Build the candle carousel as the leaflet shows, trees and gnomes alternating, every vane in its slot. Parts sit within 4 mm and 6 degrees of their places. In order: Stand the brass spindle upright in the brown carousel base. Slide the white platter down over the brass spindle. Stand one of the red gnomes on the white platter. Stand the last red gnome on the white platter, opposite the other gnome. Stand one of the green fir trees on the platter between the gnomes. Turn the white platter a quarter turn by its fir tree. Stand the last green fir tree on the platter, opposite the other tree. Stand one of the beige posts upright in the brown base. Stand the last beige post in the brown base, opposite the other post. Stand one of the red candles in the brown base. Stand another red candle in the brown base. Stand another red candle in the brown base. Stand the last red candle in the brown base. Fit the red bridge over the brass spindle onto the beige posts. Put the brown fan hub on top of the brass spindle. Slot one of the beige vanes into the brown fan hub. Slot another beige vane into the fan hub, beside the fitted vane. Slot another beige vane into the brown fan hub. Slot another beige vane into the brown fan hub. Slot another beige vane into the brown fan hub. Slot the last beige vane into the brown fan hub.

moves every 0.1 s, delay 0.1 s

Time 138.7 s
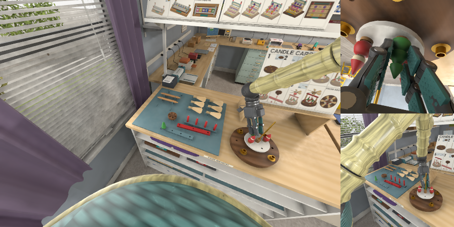C546 R620637349524578443592501540023e614503302

R486500491500486500500e489490499
R488499490500487500500e490490498
R490499490500488500500e492490497
R493500490500490500500e493492497
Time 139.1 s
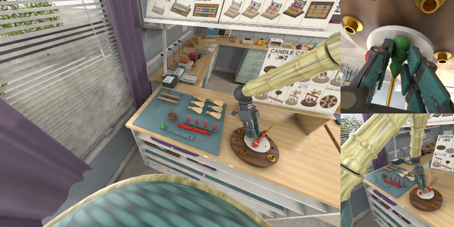C546 R614637346536578449581500558023e610499302

R495500492500492500500e495493497
R496499493500494500500e497495498
R497499495499496500500
R498500497500497500500
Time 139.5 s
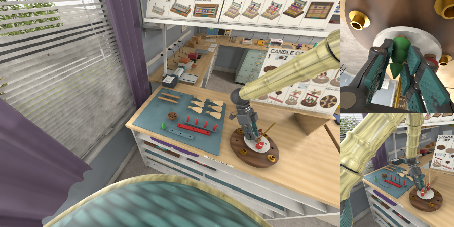C546 R611637342543578454573500568023e608496300

R499500499500498500500
hold
hold
hold
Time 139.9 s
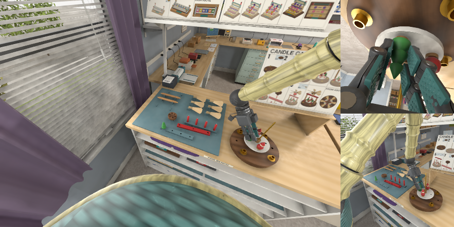C546 R611637341544578455571500570023e607495300

R500500500500500500519
hold
hold
hold
hold
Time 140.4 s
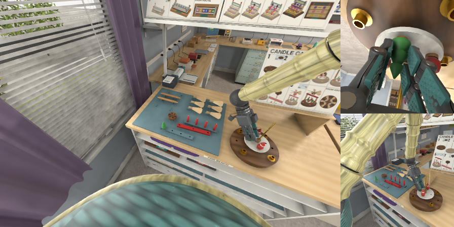C546 R611637341544578455571500570023e607495300

hold
hold
hold
R497494503
R491484508
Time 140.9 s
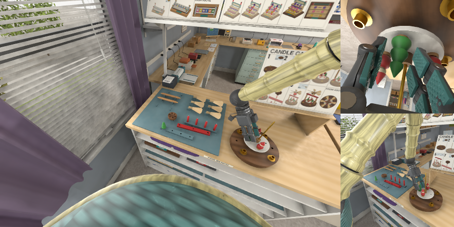C546 R611637341544578455571500570042e607495300

R484476512
R478472514e488489496
R470475514500504500500e487493500
R461483512500512500500e483499508
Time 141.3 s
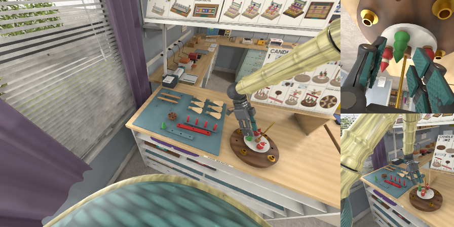C546 R605628346544578456571500571042e603491299

R454490512500517500500e481504514
R451495513499519500500e481508517
R450498513499520500513e481510518
R450501512500520500500e483511517
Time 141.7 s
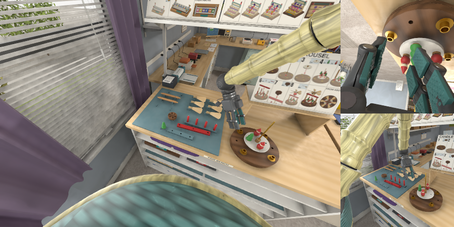C546 R586623351534578447584500554042e595491303

R451502512500520500500
R450503512500520500500
R449504512500520501500
R450504512500520501500e487512513
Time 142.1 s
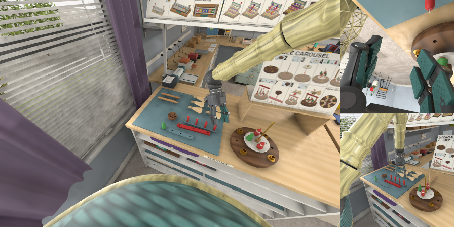C546 R565623357517578439596500527055e586496311

R451504512500520501500e488512513
R450504512500520500500e487511512
R450504513500520500500
R449505513500520501500
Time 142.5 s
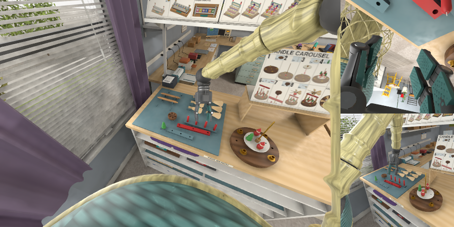C546 R543625362499578437600500498055e580500316

R450506513500520501500
R451506513500520500500
R451507512500520500500
R450508513501520501500
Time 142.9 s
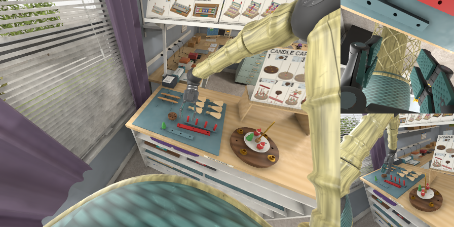C546 R521627368481577439595500470055e572504321

R452510513501520501500
R455511512500519501500e490511508
R462512510500515500500e491511507
R472511508501509500500e490509507
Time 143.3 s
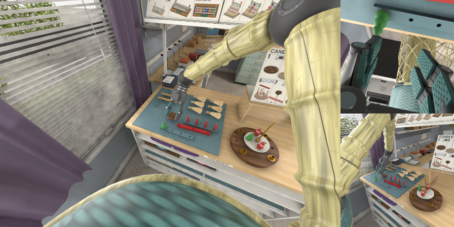C546 R501630373465577447583500445055e565508324

R483508504e493507505
R493504501e498503502
R499502500500501501500e501501500
Re501500500
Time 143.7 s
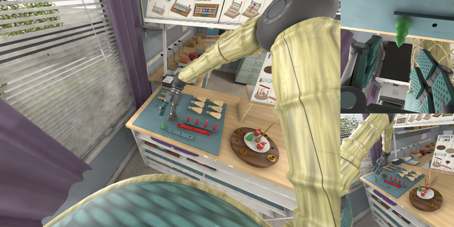C546 R493634375461577450579500439055e562511326

R500500500
R498505498500500500487
R496514495
R495521493
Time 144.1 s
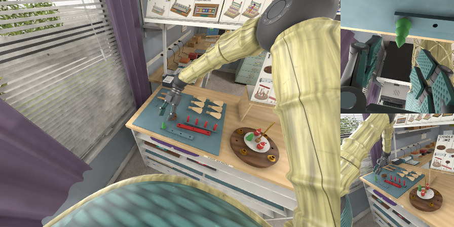C546 R492635375460577450578501438055e562511326

R494523493
R495522494
R497519496
R498515497e501509504
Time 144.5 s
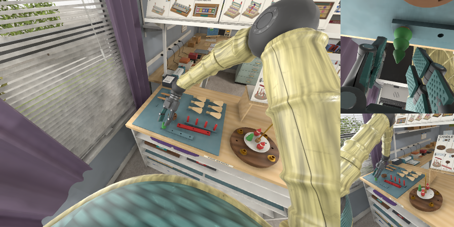C546 R490644373460577450578501438042e561516329

R499510498e506508503
R500505499e507505502
R500501500e504502501
Re501500500
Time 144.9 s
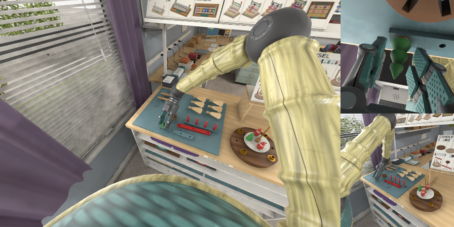C546 R490649372460577450578501438042e562520331

hold
R500500500501500500468
hold
hold
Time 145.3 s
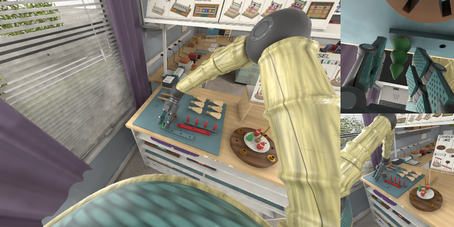C546 R490649372460577451578501438041e562520331

hold
hold
hold
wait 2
R501490499
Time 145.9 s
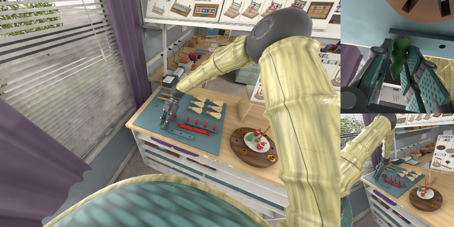C546 R490649372460577451578501438023e562520331

R505480498
R518478493500503500500
R530482487499506500500
R540485480499509500500
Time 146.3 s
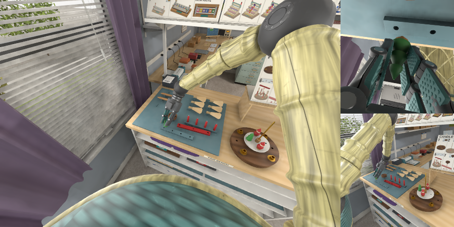C546 R495642370459578452576501435023e566514327

R543487474500511500500
R543489469500512500500e545474472
R543490467499512500500e545477471
R543492467499512500500e542479469
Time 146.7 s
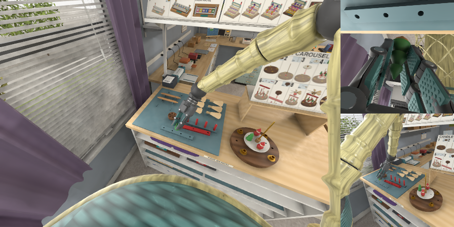C546 R513636358451577460564502423023e583503317

R542493467499513500500e540480467
R541493466499513499500e539481466
R541493465500512499500e538482464
R542494465500512500500
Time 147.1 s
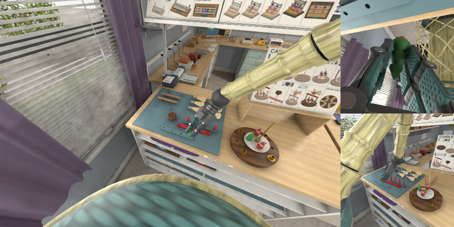C546 R531634343444577470548501412023e601494303

R542495467499512500500
R543494469499512500500
R544494470499512499500
R545494471500512499500
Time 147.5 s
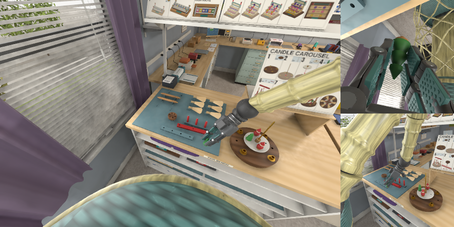C546 R550631329439577482530502405023e618488284

R546493473500512499500
R549493476499512499500
R550493478499512500500
R550494481499512500500
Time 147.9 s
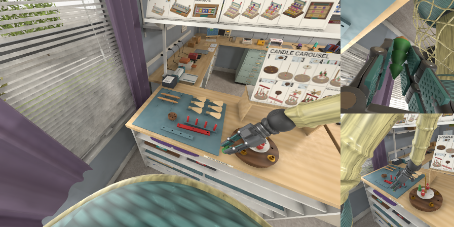C546 R570628317436577493512501401023e631484263

R551494483500512499500e516495454
R552493486500512499500e512495455
R553493488499512499500e509496459
R554494491499512499500
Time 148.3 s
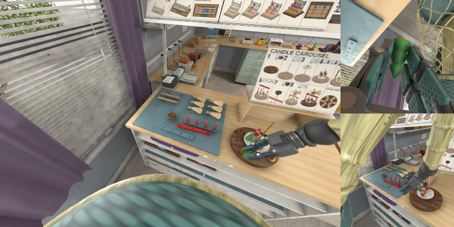C546 R592625310436576506493502400023e639482242

R555495495499512499500
R553497500499512499500
R550499507500512499500
R544502514500511499500
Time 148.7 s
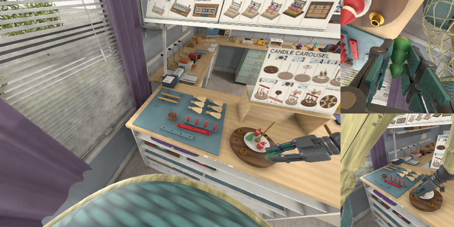C546 R615624308438576517475501403023e643482228

R537505521500510499500
R529509529500510499500
R521512536500510499500
R514514540500510499500e511517523
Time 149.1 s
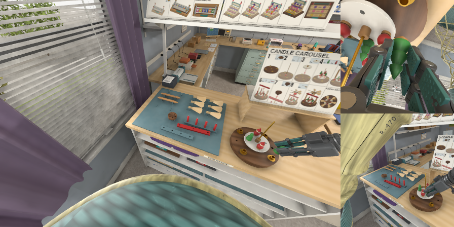C546 R630627318441577526460500408023e646486230

R508514540500510499500
R504512533501507500500
R501508523501503500500
R500503512
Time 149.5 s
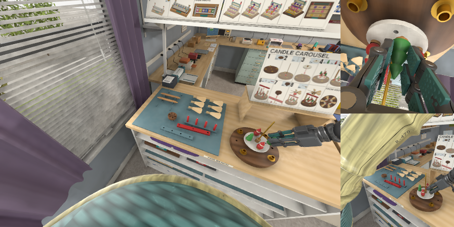C546 R633633332444577532450500413023e650493240

R499500505
R499499501
hold
hold
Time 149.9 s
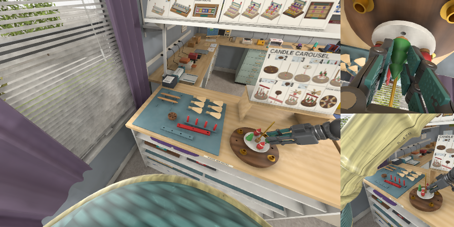C546 R633633334445577532450501413023e651495243

R499502500
R499504499501500499500
R499505499
R500505500
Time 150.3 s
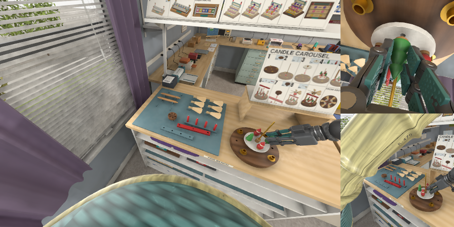C546 R633634334445577533450502413023e651495242

R500505500
R499504501
R499504501
R500504501
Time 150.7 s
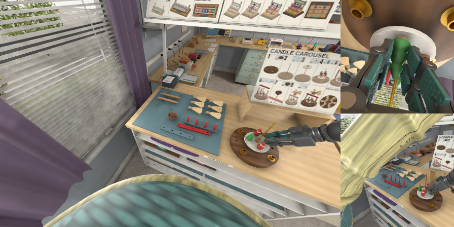C546 R633637334445577533450502413023e652497243

R500502501
hold
hold
hold
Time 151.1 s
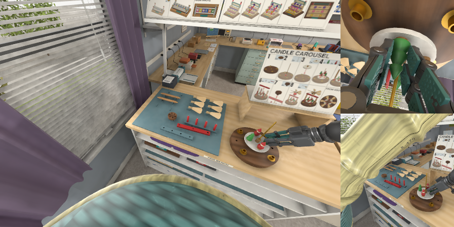C546 R633637335445577533450502413023e653498243

R499500500
hold
R498500501
hold
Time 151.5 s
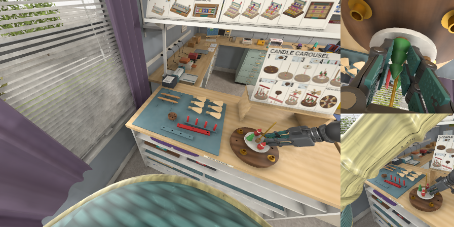C546 R633638335445577533450502413023e653498244

R499500500
hold
hold
hold
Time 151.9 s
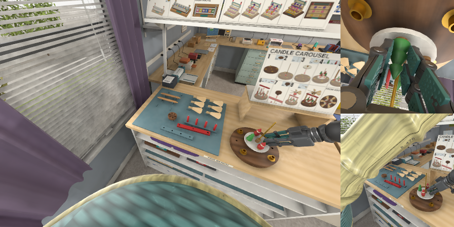C546 R633638335445577533450502413023e653498244

hold
R499500500500500500519
hold
hold
hold
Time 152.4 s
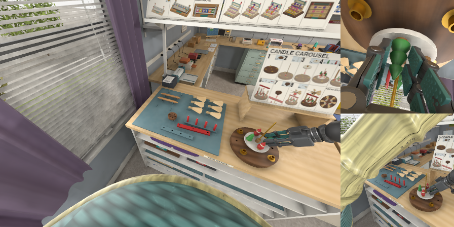C546 R633638335445577533450502413037e653498244

R503494498
R509484494
R514473493
R516467494
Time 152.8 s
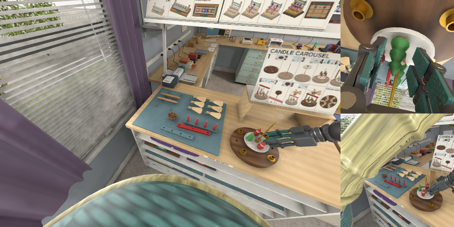C546 R635635333445577533450502413042e652496241

R514461500
R511454507
R508450513500499501500
R505451516
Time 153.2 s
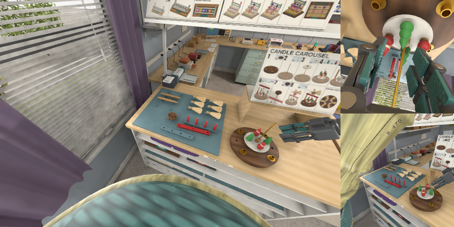C546 R641618333445577533450502413042e645486236

R500455518500499501500e483484499
R495459520e485487502
R488466522500499501500
R480472526
